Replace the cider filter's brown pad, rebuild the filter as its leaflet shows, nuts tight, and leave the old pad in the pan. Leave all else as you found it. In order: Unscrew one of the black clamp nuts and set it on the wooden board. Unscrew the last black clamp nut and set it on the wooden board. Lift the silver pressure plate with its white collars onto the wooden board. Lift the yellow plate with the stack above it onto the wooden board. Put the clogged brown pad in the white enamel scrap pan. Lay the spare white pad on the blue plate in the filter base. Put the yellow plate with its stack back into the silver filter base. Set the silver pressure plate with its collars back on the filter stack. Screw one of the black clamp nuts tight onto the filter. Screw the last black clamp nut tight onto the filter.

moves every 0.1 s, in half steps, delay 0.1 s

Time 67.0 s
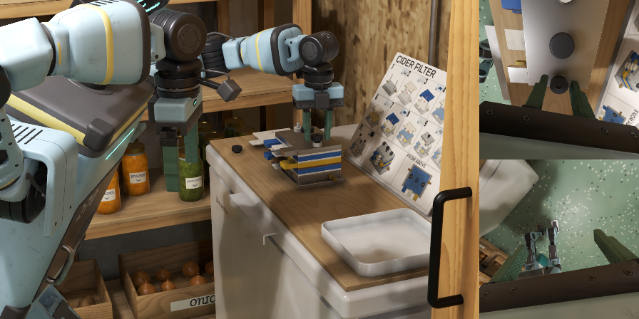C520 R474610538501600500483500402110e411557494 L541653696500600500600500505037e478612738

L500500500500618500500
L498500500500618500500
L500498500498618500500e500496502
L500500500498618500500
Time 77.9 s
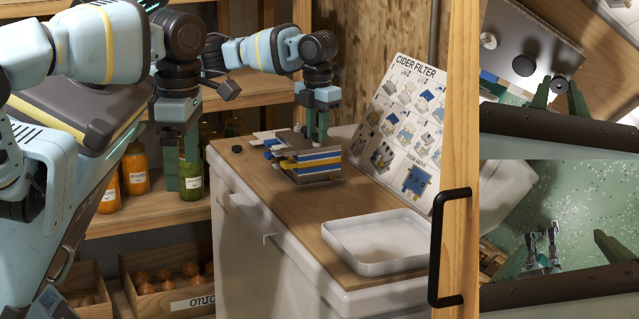C520 R474610538501600500483500402110e411557494 L541653696500600499570499428028e478612738

L500500500502382502500
L500500500502382502500
L500500500502382502500e502494500
L500500500502390502510
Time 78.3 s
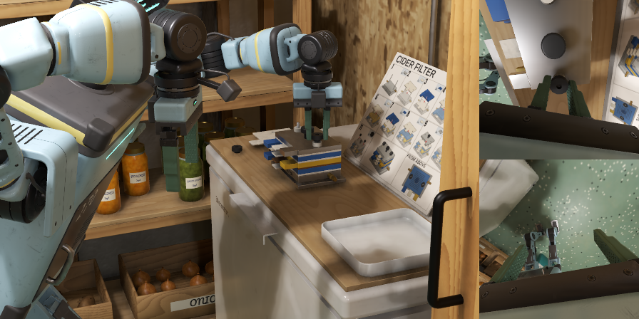C520 R474610538501600500483500402110e411557494 L541653696501600500600500508028e478612738

L500500500500430502509
L500500500500474502500
hold
hold
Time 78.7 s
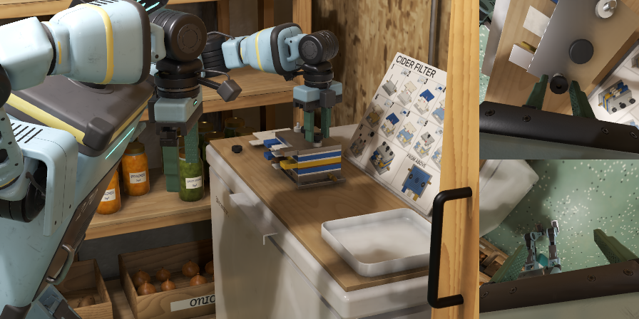C520 R474610538501600500483500402110e411557494 L541653696500600500581500558037e478611738

hold
L500500500500550500500
L500500500500598500500
L500500500498618500500e498498502
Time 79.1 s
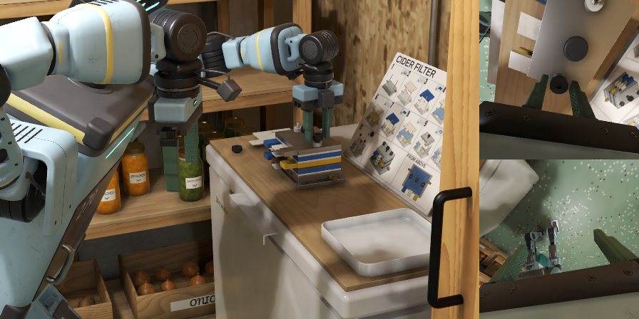C520 R474610538501600500483500402110e411557494 L541653696500600500593500536037e478612738

L500500500498618500500
L500498500498618500500
L500502500500618500500
L500500500500618500500e500498502
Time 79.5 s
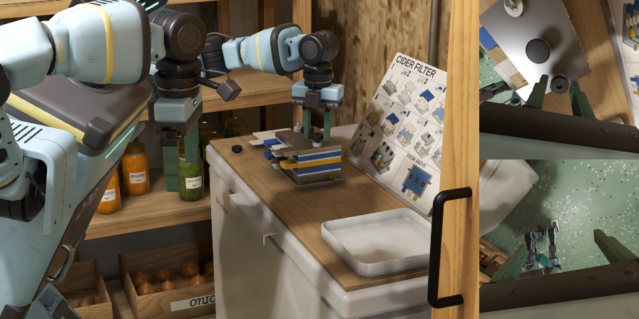C520 R474610538501600500483500402110e411557494 L541653696500600500587500451037e478612738

L500500500498618500500
L500498500498618500500
L500500502500618500500e502498500
L500500500500618500500
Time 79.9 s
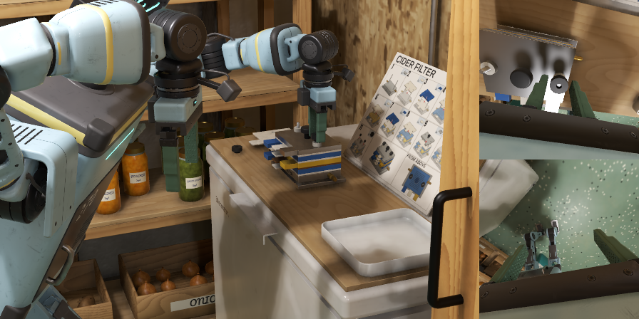C520 R474610538500600500483500402110e411557494 L541653696500600500517500401037e478612738

L500500500498618500500
L500502500498618500500
L500500500500618500500e502496500
L500500500500618500500
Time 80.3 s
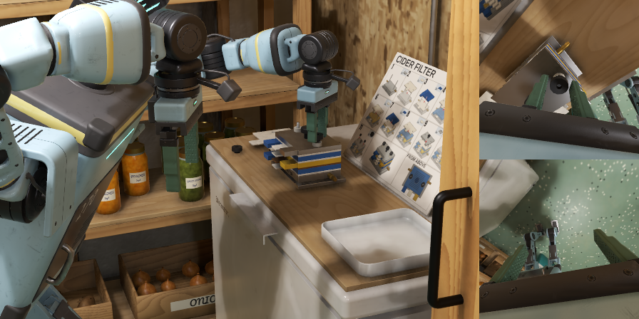C520 R474610538500600500483500402110e411557494 L541653696500600500435500424037e478613738

L500498500500618500500
L500500500500618500500
L500500500500618500500e502496500
L500500500498618500500
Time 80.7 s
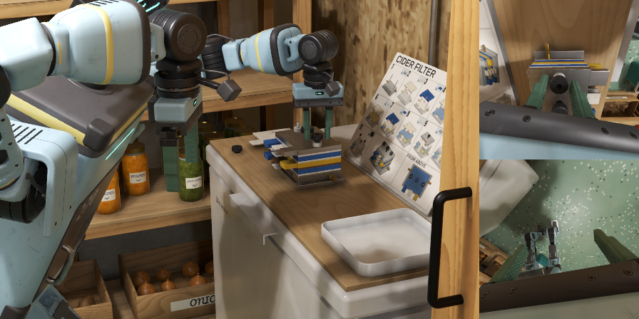C520 R474610538500600500483500402110e411557494 L541653696500600500400500503037e478613738

L500500500498618500500
L500502500500618500500
L500500500500618500500e500500500
L500500500500618500500
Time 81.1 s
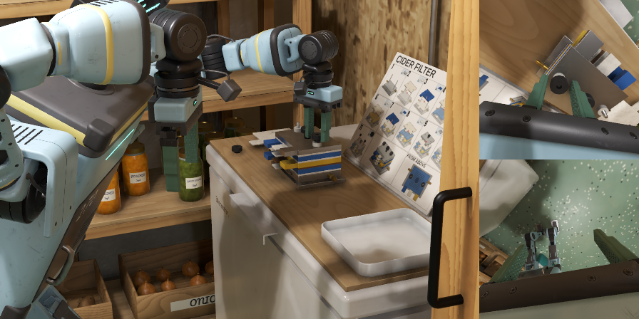C520 R474610538501600500483500402110e411557494 L541653696500600500439500579037e478613738

L500500500498618500500
L500502500498618500500e502496500
L500500500500610500463
L500498500500570500500
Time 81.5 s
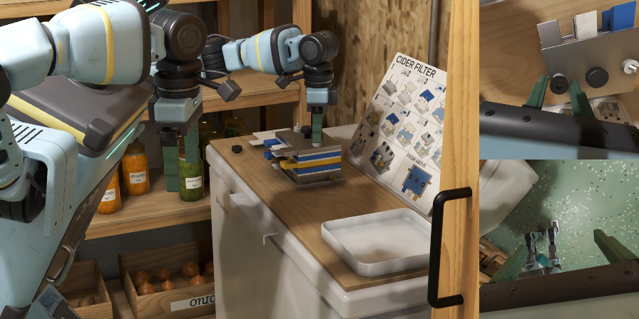C520 R474610538500600500483500402110e411557494 L541653696500600500522500598037e478613738

hold
hold
L500500500500492500500
L500500500500452500500
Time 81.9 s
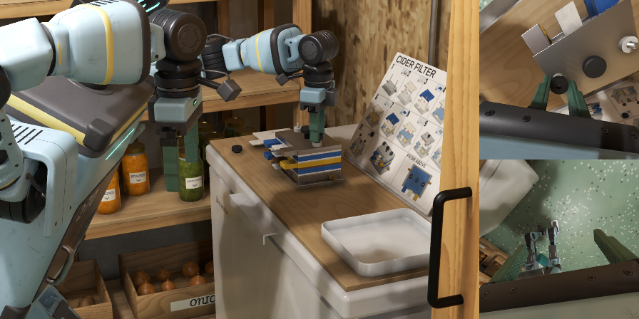C520 R474610538501600500483500402110e411557494 L541653696500600500541500591028e478613738

L500500500500406500500
L500500500500386500500
L500500500502382500500e500496500
L500500500502382500500
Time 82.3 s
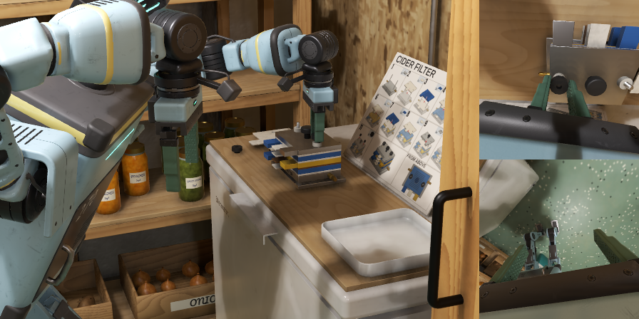C520 R474610538501600500483500402110e411557494 L541653696500600500475500597028e478614738

L500500500502382500500
L500500500502382500500e500496500
L500500500502382500500
L500500500502380502500
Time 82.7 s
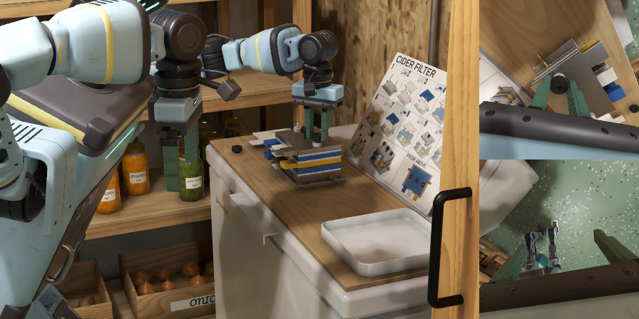C520 R474610538501600500483500402110e411557494 L541653696500600499409500542028e478613738

L500500500502380502500e502494500
L500500500502382502500
L500500500502382502500
L500500500502382500500
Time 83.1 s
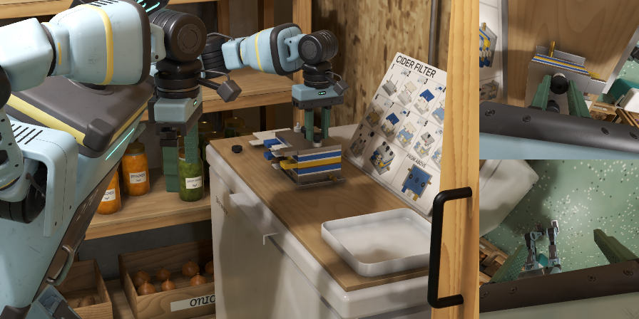C520 R474610538500600500483500402110e411557494 L541653696500600500410500456028e478612738

L500500500500382500500e502496500
L500500500500382500500
L500500500502380500500
L500500500502380500500
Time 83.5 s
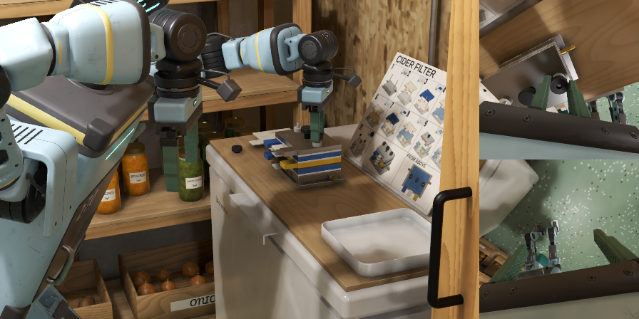C520 R474610538501600500483500402110e411557494 L541653696500600500477500403028e478612738

L500500500502382500500e500494500
L500500500502382500500
L500500500502382500500
L500500500502382502500
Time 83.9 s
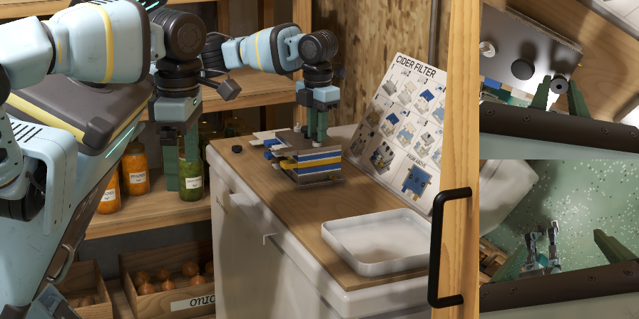C520 R474610538501600500483500402110e411556494 L541653696500600499561499421028e478612738

L500500500502382502500e502494500
L500500500502380502500
L500500500502380502500
L500500500502382502500
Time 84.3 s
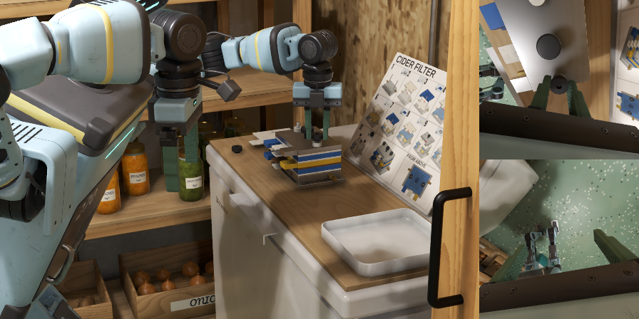C520 R474610538500600500483500402110e411557494 L541653696500600500600500498028e478612738

L500500500502390502510e502494500
L500500500500430500509
L500500500500476500500
hold
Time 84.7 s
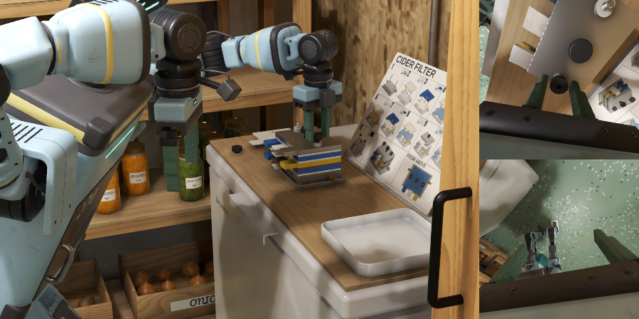C520 R474610538501600500483500402110e411557494 L541653696500600500582500558037e478611738

hold
hold
L500500500500548500500
L500500500500598500500
L500500500500616502500e502500500
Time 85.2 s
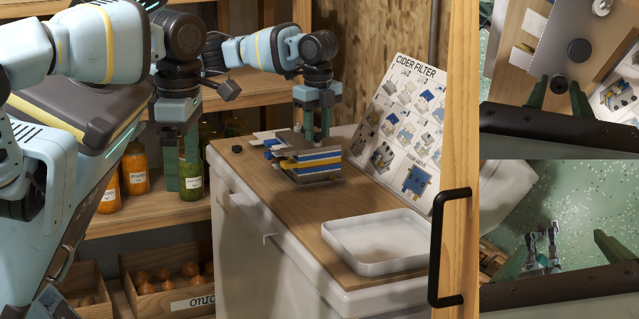C520 R474610538501600500483500402110e411557494 L541653696500600500589500546037e478611738

L500500500498618502500
L500498500498618500500
L500500500498618500500e500500502
L500500500500618500500
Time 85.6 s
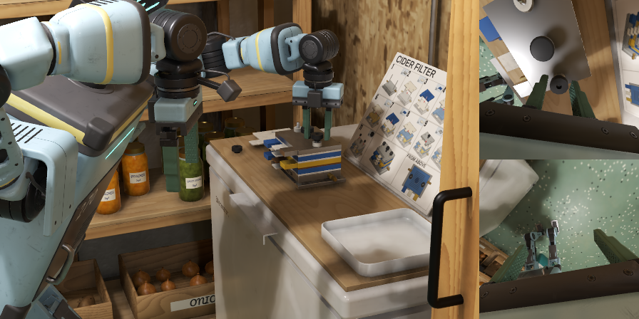C520 R474610538500600500483500402110e411557494 L541653696500600500592500461037e478612738

L500500500500618500500
L500500500498618500500e500498502
L500500500498618500500
L500500500500618500500
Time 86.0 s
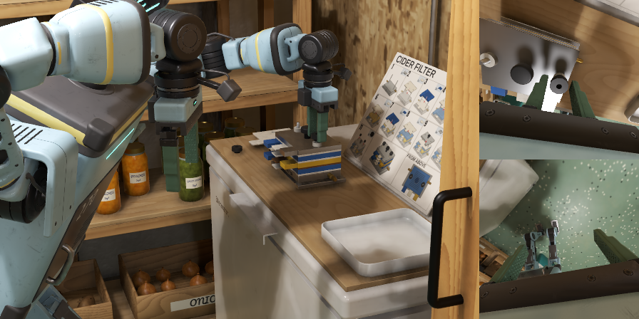C520 R474610538500600500483500402110e411557494 L541653696500600500528500404037e478612738

L500502500500618500500
L500500500498620500500e502498500
L500500500498620500500
L500498500500618500500
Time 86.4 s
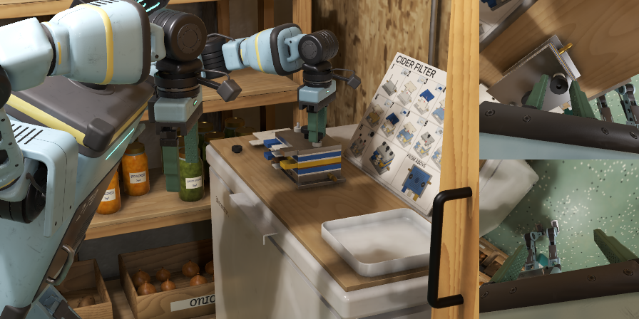C520 R474610538500600500483500402110e411557494 L541653696500600500443500418037e478612738

L500500500500618500500
L500500500500618500500e502496500
L500500500500618500500
L500500500498618500500
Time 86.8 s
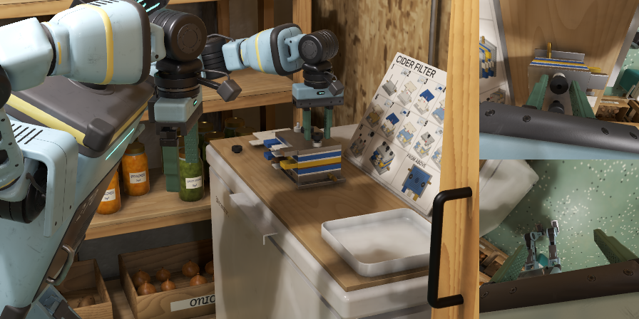C520 R474610538500600500483500402110e411557494 L541653696500600500400500492037e478613738

L500502500498618500500
L500500500500618500500e500500500
L500500500500618500500
L500498500498618500500
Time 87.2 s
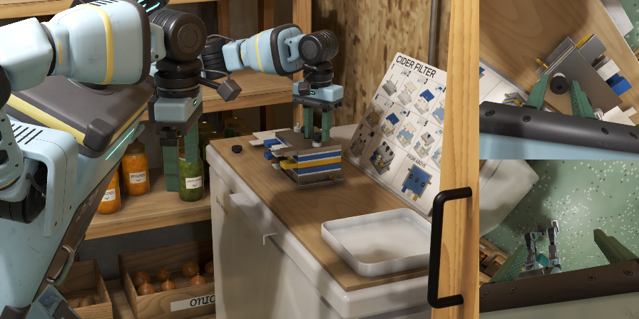C520 R474610538501600500483500402110e411557494 L541653696500600500431500572037e478613738

L500500500498618500500e498498502
L500500500500618500500
L500500500500610500463
L500500500500570500500
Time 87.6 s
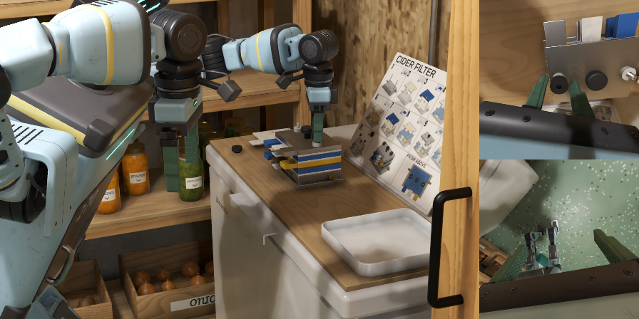C520 R474610538500600500483500402110e411557494 L541653696500600500512500599037e478613738

hold
hold
L500500500500492500500
L500500500500450500500
